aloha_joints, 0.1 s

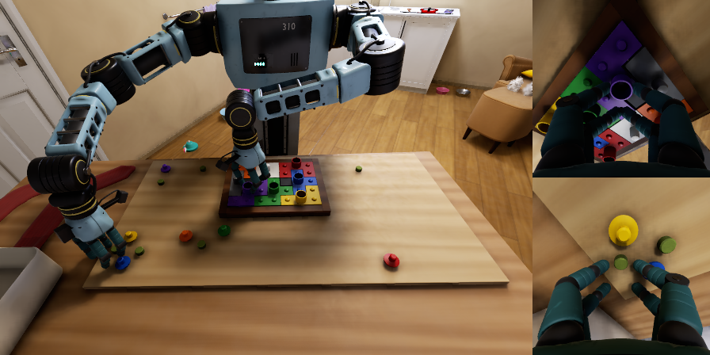R joints 70 50 -77 63 -105 75 131, 586 -412 33, 12 -6 -99, 48 88 0, 30, tips 19 -23 131, 19 23 132, -19 23 131, -19 -23 131. L joints 87 0 -101 86 -92 81 -49, 391 -79 60, -2 4 -100, -71 -70 -1, 24, tips 19 20 131, 19 -20 131, -19 -6 127, -19 7 127. Torso joints 676. Base. Camera 881 -23 522, -74 -3 -67, 0 100 -4
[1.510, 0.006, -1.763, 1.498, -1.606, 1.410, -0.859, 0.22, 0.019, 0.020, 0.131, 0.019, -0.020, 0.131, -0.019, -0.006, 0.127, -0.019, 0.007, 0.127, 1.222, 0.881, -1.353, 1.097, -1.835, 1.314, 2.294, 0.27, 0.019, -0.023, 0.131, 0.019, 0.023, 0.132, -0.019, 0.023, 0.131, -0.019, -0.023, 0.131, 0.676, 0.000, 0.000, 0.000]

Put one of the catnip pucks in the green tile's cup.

[1.505, 0.006, -1.768, 1.499, -1.612, 1.403, -0.857, 0.09, 0.019, 0.010, 0.128, 0.019, -0.002, 0.125, -0.019, -0.004, 0.126, -0.019, 0.005, 0.126, 1.217, 0.880, -1.354, 1.096, -1.837, 1.307, 2.295, 0.27, 0.019, -0.023, 0.131, 0.019, 0.024, 0.131, -0.019, 0.023, 0.131, -0.019, -0.023, 0.131, 0.676, 0.000, 0.000, 0.000]
